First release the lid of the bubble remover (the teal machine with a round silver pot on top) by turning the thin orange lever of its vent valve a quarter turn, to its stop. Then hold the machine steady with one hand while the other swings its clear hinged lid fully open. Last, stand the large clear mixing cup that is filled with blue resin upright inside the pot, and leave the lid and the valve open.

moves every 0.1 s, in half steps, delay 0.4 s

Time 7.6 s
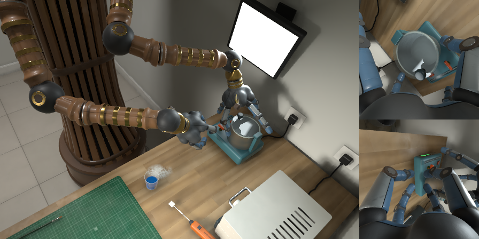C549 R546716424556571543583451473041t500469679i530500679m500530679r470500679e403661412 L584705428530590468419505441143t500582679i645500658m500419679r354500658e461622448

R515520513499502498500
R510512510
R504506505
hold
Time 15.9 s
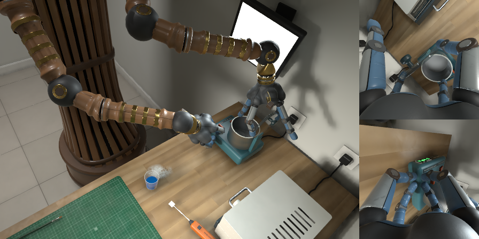C549 R555726432557571542582450473021t500479676i519501676m501520676r480499676e413659418 L597685410522593470419500441123t500570679i623500675m499428679r377500675e477607445

hold
L497496500500500500500
hold
hold
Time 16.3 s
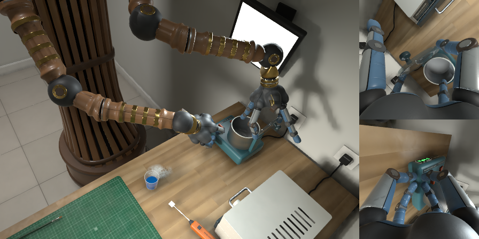C549 R555726432557571542582450473021t500479676i519501676m501520676r480499676e413659418 L599685408522593470419500441123t500570679i623500675m498428679r377500675e480607446

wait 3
Ri500499500m499500500r500501500 L497498500t500495500i503500498m502508500r497500498
Rt500497501i504499501m499503501r497501501 Lt500499500i501500500m500501500r499500500
Rt500493502i508499502m499508502r492501502 Lt500501500m500499500
Rt500493503i509499503m499509503r491501503 Lt500502500m500499500
Rt500495502m500508503 Lt500503500m501499500
Rr497500501 Lt500503500i499500501m501498500r501500501
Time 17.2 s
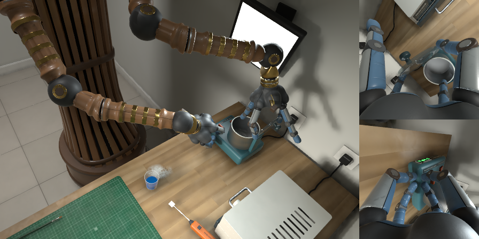C549 R555726432557571542582450473022t500478676i520501676m501520676r480499676e413659418 L599685408522593470419500441124t500570679i623500675m498427679r377500675e480607446

Rm500501500 Lt500509500i511500493m501492500r489500493
Ri501500500 Lt500513500m501487500
Lt500514500i516500488m501487500r484500488
Lm501492500
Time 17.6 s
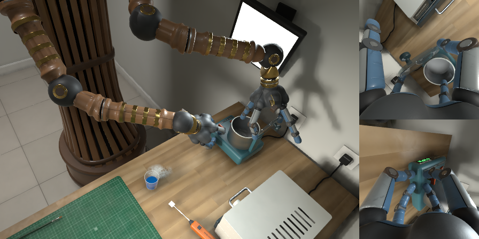C549 R555727432557571542582450473038t500471679i528500679m500529679r472500679e413659418 L599686408522593470419500441128t500573679i624500674m498425679r376500674e480607446

Li508500494m501497500r492500494
Li506500494r494500494
Li504500496r496500496
Li504500496r496500496
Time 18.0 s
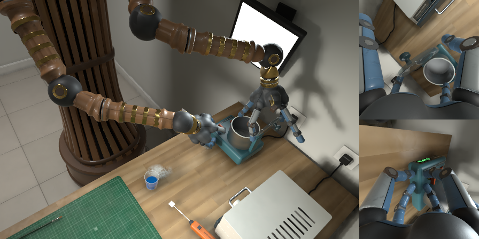C549 R555727432557571542582450473039t500471679i529500679m500529679r471500679e413659418 L598685408522593470419500441156t500587679i637500665m499412679r363500665e480607446

Li505500496r495500496
hold
Li504500496r496500496
hold
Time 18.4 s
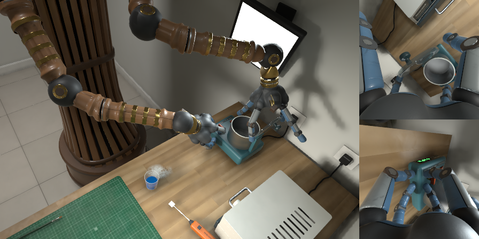C549 R555727432557571542582450473039t500471679i529500679m500529679r471500679e413659418 L599686408522593470419500441159t500589679i641500662m500410679r359500662e480607446

Li501500499r499500499
R493494498 L495492506t500495500m500505500
R487484493 L488484514t500489500m500510500
R475470487 L478470527t500489500m500512500
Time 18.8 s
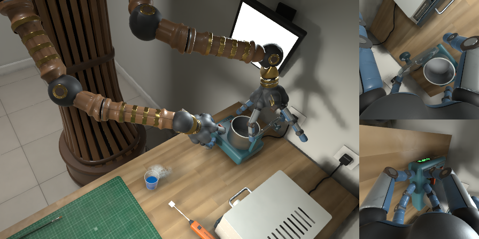C549 R555727432557571542582450473039t500471679i529500679m500529679r471500679e413659418 L599686408522593470419500441159t500589679i645500658m500410679r355500658e480607446

R462456477 L465456540t500492500m500512500
R447446468 L448452540503504500500t500496500m500512500e454478490
R436440463500500500500 L426462525506510501500t500496500m500512500
R427440458e440504471 L412482504508516501500t500495500m500512500
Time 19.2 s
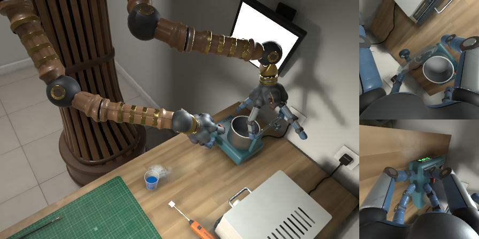C549 R554725431557571542582450473039t500471679i529500679m500529679r471500679e412659417 L597684410522593470419500441145t500582679i646500657m500417679r354500657e479606445

R423444456e438502472 L415502485508518501500t500493500m500512500
R419452454e440504478 L419514474510520503500t500490500m500512500
R417460455e439506484 L421518470511520501500t500488500m500512500
R416468456e439508489 L423516469510520500500t500488500m500512500
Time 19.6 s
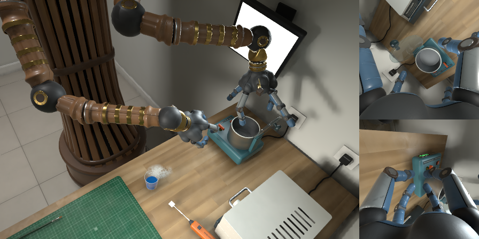C549 R540711422558571541582449472039t500471679i529500679m500529679r471500679e396662411 L582675416520593471415502447121t500574679i646500657m500433679r354500657e463603443

R411474457e437508493 L423514469508520501500t500488500m500512500
R407478458e438508495 L422516472508520501500t500488500m500512500
R407480458e440506498 L422518472508520501500t500488500m500513500
R409482457e443504501 L424516470508520501500t500488500m500513500
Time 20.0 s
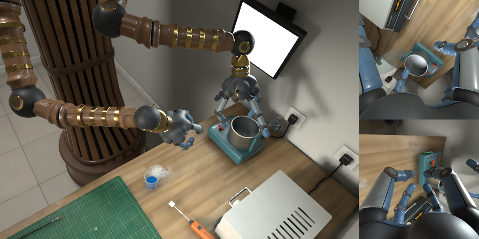C549 R525703412558571541582449472039t500471679i529500679m500529679r471500679e385664408 L567678410516595474409505458096t500562679i646500657m500446679r354500657e453605443

R410482456e444502500 L424516470507520502500t500488500m500513500
R410482459e447500500 L424518470507520502500t500488500m500513500
R410482459e447500500 L424516470508520501500t500488500m500506500
R410482459e450498501 L424514470508520501500t500488500m500506499
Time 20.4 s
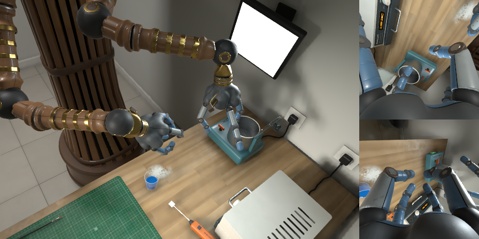C549 R505698402558571541582449472039t500471679i529500679m500529679r471500679e369667408 L549682403513597478404507473066t500547679i646500657m500461679r354500657e441607445

R410482459e450496501 L424516470508520501500t500498499i499500501m500505498r501500501
R409482457e452492500 L424516470508520501500t500497498i495500505m500511496r505500505
R409482457e453490498 L424518470508518501500t500496500i499500500m500501500r501500500
R409482457e455488497 L424518470508518501500t500496499i499500500m500501499r501500500
